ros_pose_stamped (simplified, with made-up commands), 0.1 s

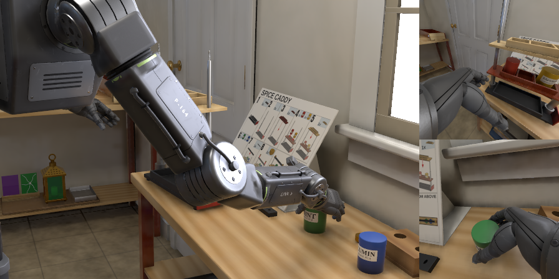R 639 -185 54, 29 65 -71, 91 -41 -1, 72, tips 13 -3 105, 18 81 106, 3 82 105, -11 82 102, -24 83 89. L 369 332 210, 45 -54 -71, -77 -64 0, 81, tips 13 11 103, 18 -89 104, 3 -90 105, -10 -91 102, -23 -86 87. Base. Camera -316 -956 526, 61 75 -24, 78 -63 1
right_pose: {position: {x: 0.6387, y: -0.1847, z: 0.0539}, orientation: {x: -0.777, y: -0.500, z: -0.320, w: 0.210}}
right_gripper: {position: 0.0721}
right_thumb: {thumb_x: 0.0127, thumb_y: -0.0033, thumb_z: 0.1048}
right_index: {index_x: 0.0180, index_y: 0.0813, index_z: 0.1057}
right_middle: {middle_x: 0.0032, middle_y: 0.0816, middle_z: 0.1054}
right_ring: {ring_x: -0.0107, ring_y: 0.0821, ring_z: 0.1022}
right_little: {little_x: -0.0235, little_y: 0.0826, little_z: 0.0886}
left_pose: {position: {x: 0.3695, y: 0.3324, z: 0.2103}, orientation: {x: 0.837, y: -0.391, z: 0.345, w: 0.164}}
left_gripper: {position: 0.0806}
left_thumb: {thumb_x: 0.0131, thumb_y: 0.0109, thumb_z: 0.1031}
left_index: {index_x: 0.0176, index_y: -0.0888, index_z: 0.1043}
left_middle: {middle_x: 0.0031, middle_y: -0.0896, middle_z: 0.1054}
left_ring: {ring_x: -0.0102, ring_y: -0.0905, ring_z: 0.1023}
left_little: {little_x: -0.0231, little_y: -0.0858, little_z: 0.0869}
base: {forward: 0.0000, left: 0.0000, turn_left: 0.000}

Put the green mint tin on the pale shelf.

right_pose: {position: {x: 0.6387, y: -0.1847, z: 0.0540}, orientation: {x: -0.777, y: -0.500, z: -0.320, w: 0.210}}
right_gripper: {position: 0.0659}
right_thumb: {thumb_x: 0.0127, thumb_y: 0.0017, thumb_z: 0.1048}
right_index: {index_x: 0.0180, index_y: 0.0772, index_z: 0.1057}
right_middle: {middle_x: 0.0032, middle_y: 0.0766, middle_z: 0.1054}
right_ring: {ring_x: -0.0107, ring_y: 0.0771, ring_z: 0.1022}
right_little: {little_x: -0.0235, little_y: 0.0806, little_z: 0.0896}
left_pose: {position: {x: 0.3695, y: 0.3322, z: 0.2103}, orientation: {x: 0.837, y: -0.391, z: 0.345, w: 0.164}}
left_index: {index_x: 0.0175, index_y: -0.0888, index_z: 0.1043}
left_middle: {middle_x: 0.0031, middle_y: -0.0894, middle_z: 0.1054}
left_little: {little_x: -0.0238, little_y: -0.0881, little_z: 0.0856}
base: {forward: 0.0000, left: 0.0001, turn_left: 0.000}
